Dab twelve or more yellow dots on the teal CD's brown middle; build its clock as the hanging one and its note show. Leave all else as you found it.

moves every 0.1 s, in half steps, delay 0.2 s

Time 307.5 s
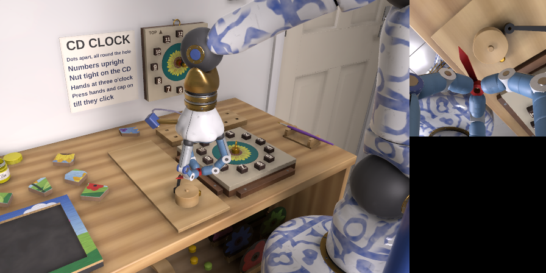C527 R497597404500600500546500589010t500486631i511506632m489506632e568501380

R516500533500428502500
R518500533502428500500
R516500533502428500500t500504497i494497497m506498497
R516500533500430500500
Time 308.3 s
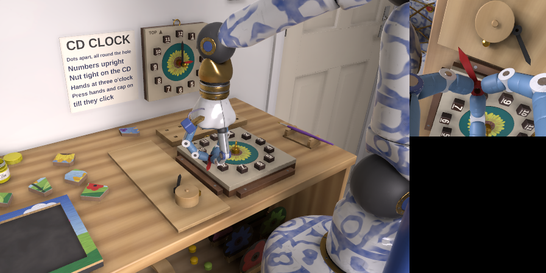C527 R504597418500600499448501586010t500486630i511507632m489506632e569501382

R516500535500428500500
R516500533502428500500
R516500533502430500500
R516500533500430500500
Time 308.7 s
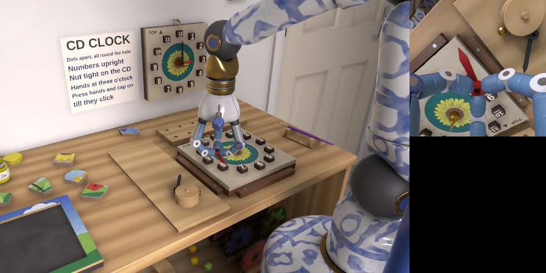C527 R507597424500600499413501549010t500487630i511507632m489507632e569501383

R516500533500428500500
R516500531502428500500e488502497
R516500533502428500500
R516500533500428500500
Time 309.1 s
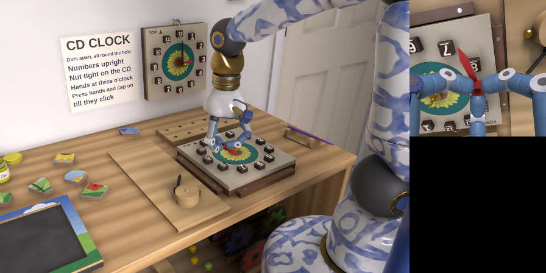C527 R511597431500600499400500501010t500487630i511507632m489507632e567501383

R518500535500430500500
R516500533502430502500
R516500533502430502500
R519500537502430500500
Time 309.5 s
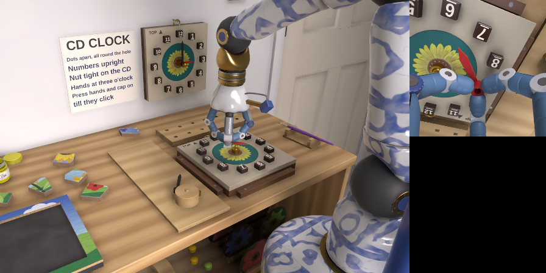C527 R514597438501600499413500451010t500487630i511507632m489507632e564502383

R521504544502436500500
R523510550500444500500
R519520537500464500500
R511526519502484500500
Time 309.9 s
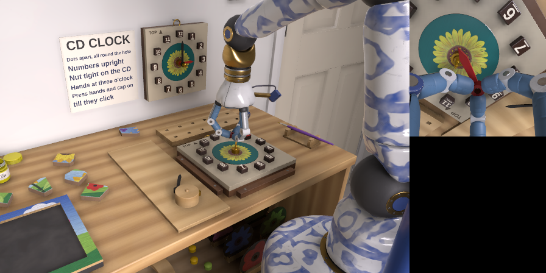C527 R518598446500600500445500416010t500487630i511507632m489507632e561503385

R504518506502496500500
hold
hold
hold
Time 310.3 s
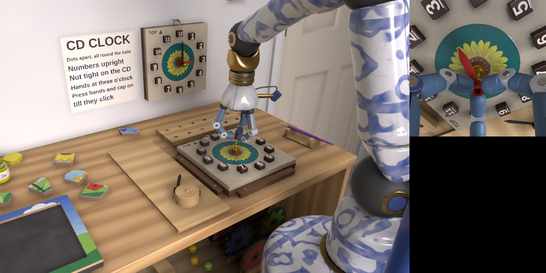C527 R521602451500600499460500408010t500487630i511507632m489507632e556504387

R500500498500498500500
R500502498500492500500
R500502498500486500500
R500504500500482500500
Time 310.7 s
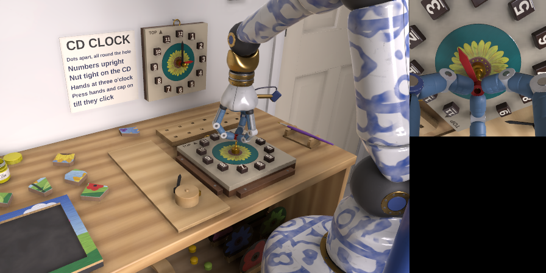C527 R521602451500600500461500408010t500487630i511507632m489507632e556504387

R500504500500480500500
R500506500
R502508500500496500500
R500510500e488502497
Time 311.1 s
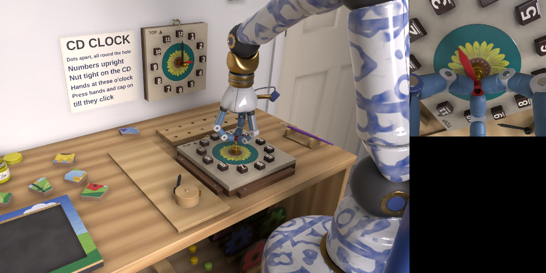C527 R521603451500600500472500404010t500487630i511507632m489507632e556504387

R500510500
R500512500
R502512500
R500510500
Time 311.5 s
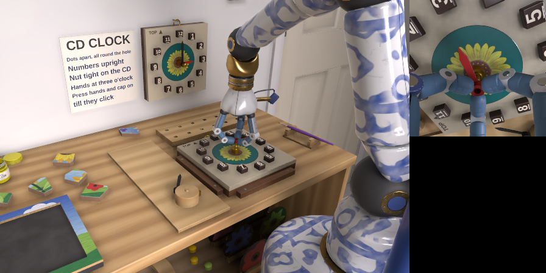C527 R521605451500600500474500403010t500487630i511507632m489507632e554504387

R500510500
R500512500
R500510500t500503499i493497496m507498496
R500510500
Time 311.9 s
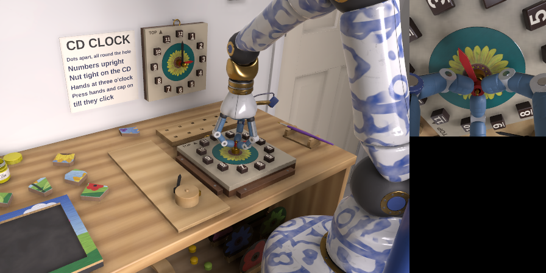C527 R521607451500600499474500403010t500487630i511507632m489507632e553505388

R500510500
R500498500
hold
hold
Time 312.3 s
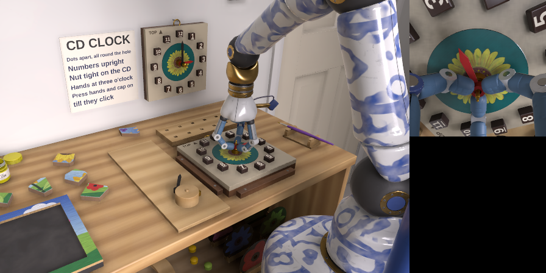C527 R521609451500600500474500404010t500487629i511507632m489507632e552505388

hold
hold
hold
R500500498t500502499i495497497m504498497
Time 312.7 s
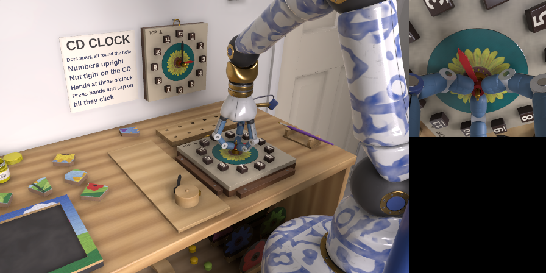C527 R521608451500600500474500403010t500487631i511507632m489507632e552505388

Rt500501500i499499499m501499499
Rt500499500i501500500m499500500
Rt500498500i501501500m499501500
Rt500498500i502501500m499502500
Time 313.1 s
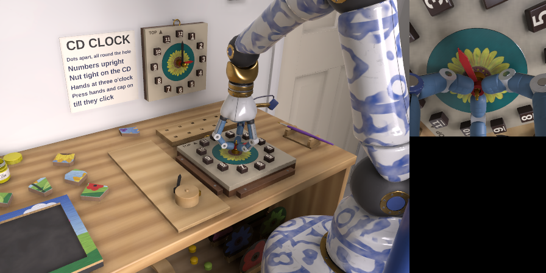C527 R521608451500600500474500403011t500486631i511507632m489507632e552505388

Rt500498500i502501500m499502500
Rt500498500
hold
hold
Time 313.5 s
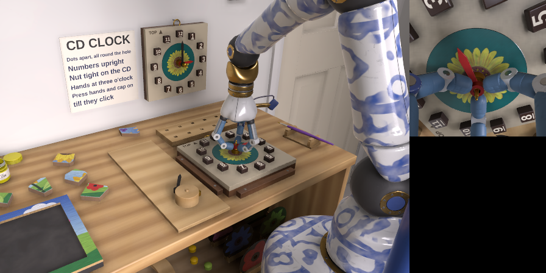C527 R521608451500600499474500404015t500484630i513508632m487509632e552505388

R500492502
R500486502
Rt500500501i501501500m498500500
hold
